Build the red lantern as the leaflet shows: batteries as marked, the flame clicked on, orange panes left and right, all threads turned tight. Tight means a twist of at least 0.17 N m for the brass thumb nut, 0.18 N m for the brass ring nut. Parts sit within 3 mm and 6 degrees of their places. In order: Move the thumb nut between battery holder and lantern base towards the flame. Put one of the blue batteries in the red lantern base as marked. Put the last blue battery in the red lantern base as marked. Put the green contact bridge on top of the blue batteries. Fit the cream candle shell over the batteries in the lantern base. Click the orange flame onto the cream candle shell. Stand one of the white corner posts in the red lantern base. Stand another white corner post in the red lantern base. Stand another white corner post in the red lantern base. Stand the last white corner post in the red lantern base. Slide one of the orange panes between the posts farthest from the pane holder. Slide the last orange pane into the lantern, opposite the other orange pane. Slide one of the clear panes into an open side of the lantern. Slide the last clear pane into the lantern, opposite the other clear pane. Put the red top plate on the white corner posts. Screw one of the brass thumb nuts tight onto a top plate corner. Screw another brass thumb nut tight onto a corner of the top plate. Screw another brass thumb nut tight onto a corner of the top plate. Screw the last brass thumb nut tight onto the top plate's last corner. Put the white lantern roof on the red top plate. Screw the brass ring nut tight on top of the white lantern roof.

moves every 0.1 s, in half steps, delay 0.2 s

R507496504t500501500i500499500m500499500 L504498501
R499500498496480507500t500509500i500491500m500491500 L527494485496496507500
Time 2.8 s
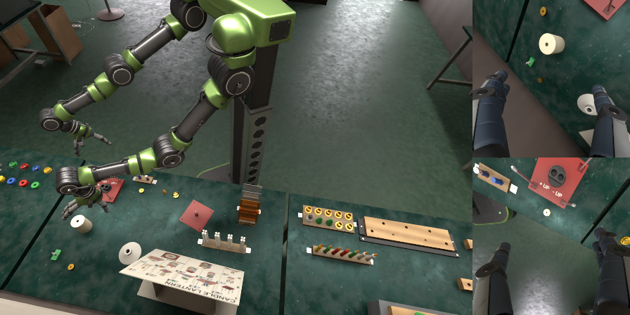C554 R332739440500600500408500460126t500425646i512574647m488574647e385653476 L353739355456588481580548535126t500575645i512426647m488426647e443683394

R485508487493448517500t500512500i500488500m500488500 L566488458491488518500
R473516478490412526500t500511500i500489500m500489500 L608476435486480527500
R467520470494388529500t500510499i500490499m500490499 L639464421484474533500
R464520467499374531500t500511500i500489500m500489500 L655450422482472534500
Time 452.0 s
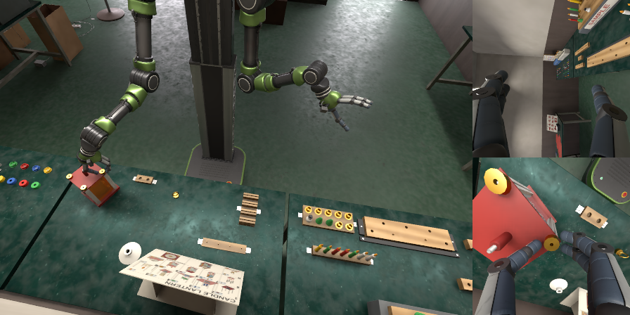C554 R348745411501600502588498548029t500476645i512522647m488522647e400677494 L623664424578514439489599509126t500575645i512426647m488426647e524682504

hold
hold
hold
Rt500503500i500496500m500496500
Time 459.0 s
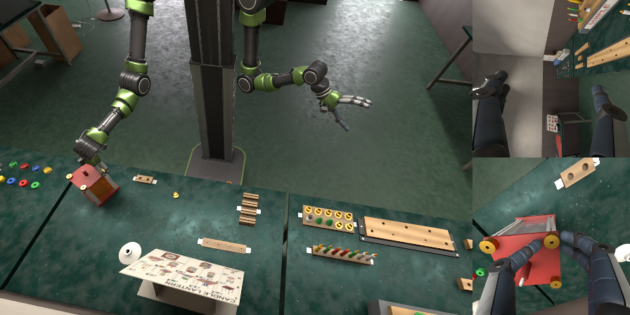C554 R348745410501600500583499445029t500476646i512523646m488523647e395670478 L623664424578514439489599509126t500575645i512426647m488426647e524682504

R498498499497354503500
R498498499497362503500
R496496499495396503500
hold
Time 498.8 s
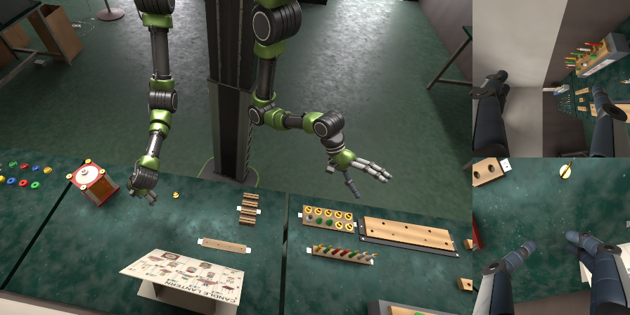C554 R407750376501600500593499462045t500468645i512531647m488530647e430673454 L611664347559514421492599512126t500575645i512426647m488426647e535682450

R568530569500360500500
R565538571500360500500
R561550569498366499500
R557568568498380499500
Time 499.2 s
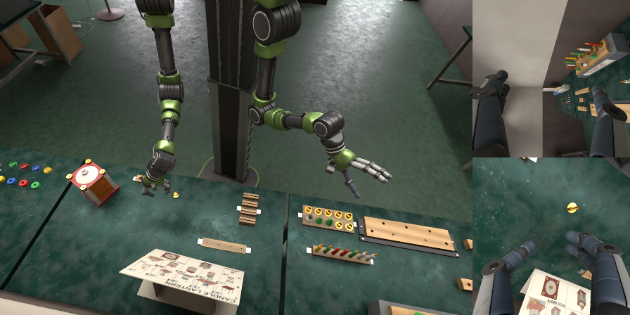C554 R419755388500600501589499545045t500468645i512531647m488530647e433681477 L611664347559514421492599512126t500575645i512426647m488426647e535682450

R548578557496404499500
R534582543496438499500
R520568526
R510544515
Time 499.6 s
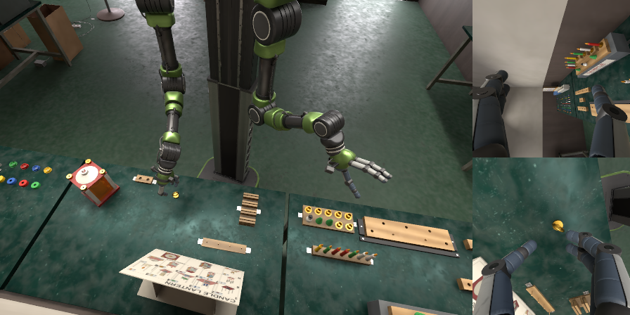C554 R428765398499600501545500589045t500468645i512531647m488530647e433682494 L611664347559514421492599512126t500575645i512426647m488426647e536682450

hold
hold
hold
hold
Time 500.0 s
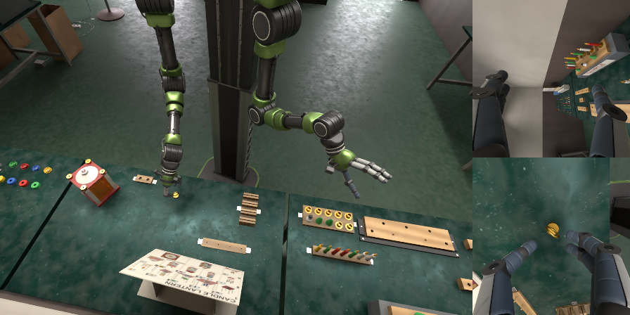C554 R430772400500600500537500593045t500468645i512531647m488530647e433682496 L611664347559514421492599512126t500575645i512426647m488426647e536682450

hold
hold
R497514503
R495526505502498501500
R495540505
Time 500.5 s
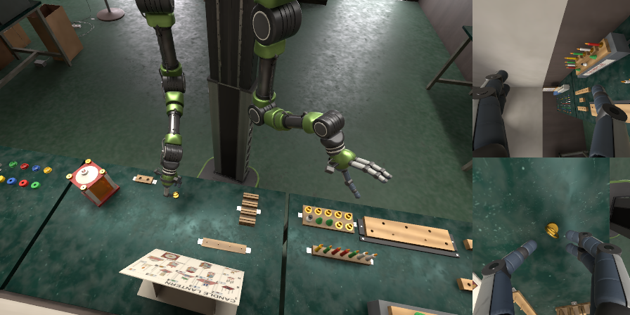C554 R430772400500600500537500593045t500468645i512531647m488530647e433682496 L611664347559514421492599512126t500575645i512426647m488426647e536682450

R497546503
R499550504
R499548504
R499542502
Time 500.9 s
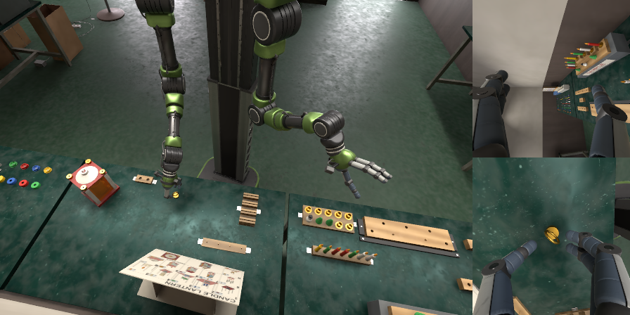C554 R429776400500600501537500593045t500468645i512531647m488530647e433682493 L611664347559514421492599512126t500575645i512426647m488426647e536682450

R501536502
R501530502
R499524502
R499516502
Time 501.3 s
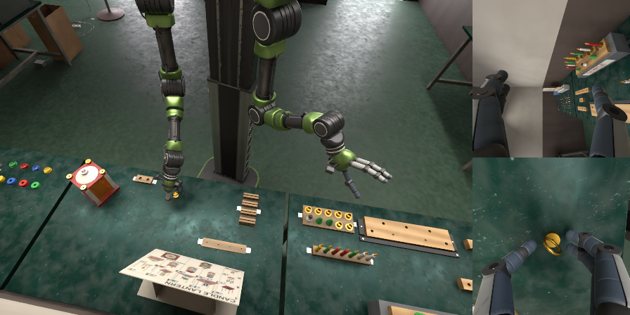C554 R429785400500600501536499593045t500468645i512531647m488530647e433682489 L611664347559514421492599512126t500575645i512426647m488426647e536682450

hold
hold
hold
hold
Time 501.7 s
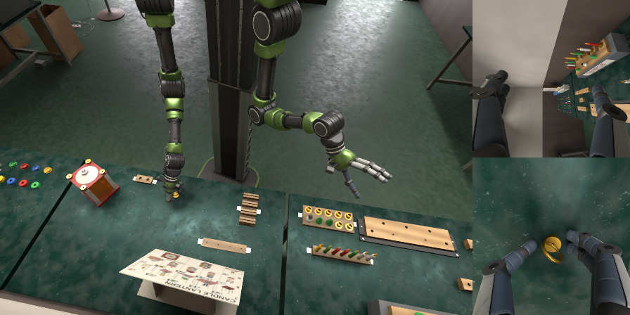C554 R430788400500600501536500593045t500468645i512531647m488531647e433682487 L611664347559514421492599512126t500575645i512426647m488426647e536682450

Rt500505500i500495500m500495500
hold
Ri500495500
Rt500505500i500495500m500495500
Rt500505500i500495500m500495500
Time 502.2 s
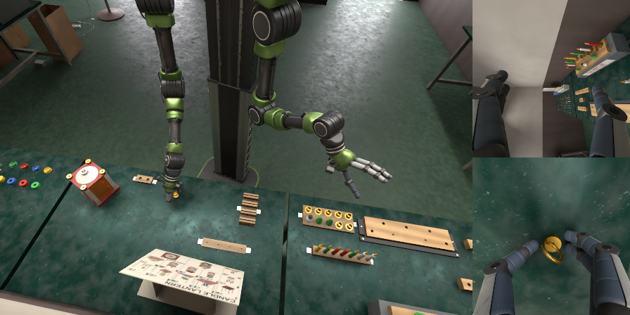C554 R430788400500600501536500593038t500472645i512527647m488527647e433682487 L611664347559514421492599512126t500575645i512426647m488426647e536682450

Rt500505500i500495500m500495500
Rt500505500i500495500m500495500
Rt500505500i500495500m500495500
Rt500505500i500495500m500495500
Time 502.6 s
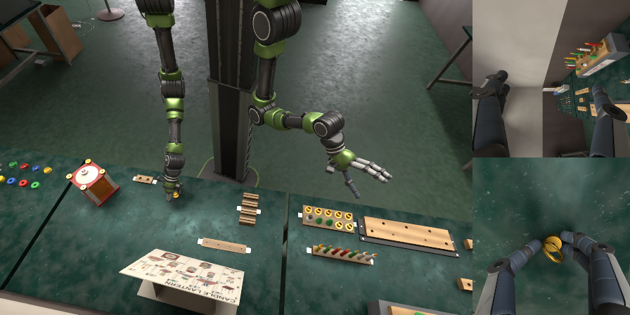C554 R430788400500600500536500593029t500476645i512522647m488522647e433682487 L611664347559514421492599512126t500575645i512426647m488426647e536682450

Rt500505500i500495500m500495500
Rt500501500i500499500m500498500
Rt500503499i500498499m500498499
R499502504t500507497i500495498m500496498
Rt500509497i500493498m500494498
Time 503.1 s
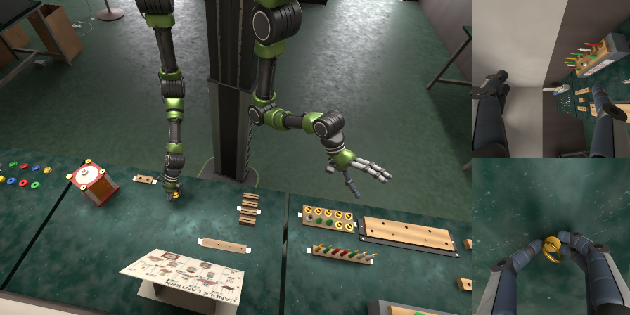C554 R430788400500600500536500593022t500479646i512518647m488519647e433682487 L611664347559514421492599512126t500575645i512426647m488426647e536682450

Rt500509497i500494498
Ri500494498m500494498
R499492504
R497476503
R492450500498502499500
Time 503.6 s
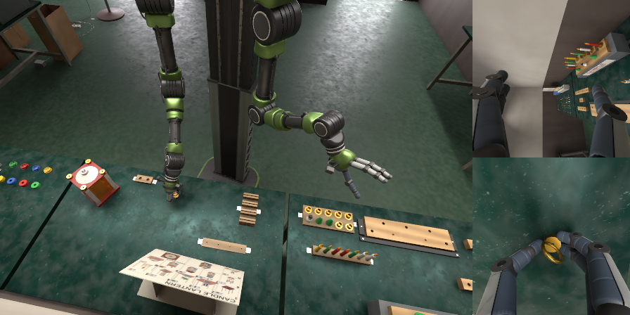C554 R430788400500600501536500593020t500481645i512517646m488518646e433682487 L611664347559514421492599512126t500575645i512426647m488426647e536682450

R482420497498506499500
R462396493500510500500
R437380488500518500500
R409378484500524500500
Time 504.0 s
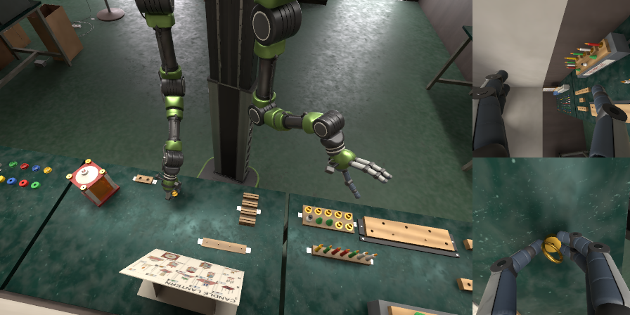C554 R428782400500600500537500593020t500481645i512517646m488518646e433682491 L611664347559514421492599512126t500575645i512426647m488426647e536682450

R387386482500530500500
R368398483500534500500
R356412486500536500500
R346424492500538500500
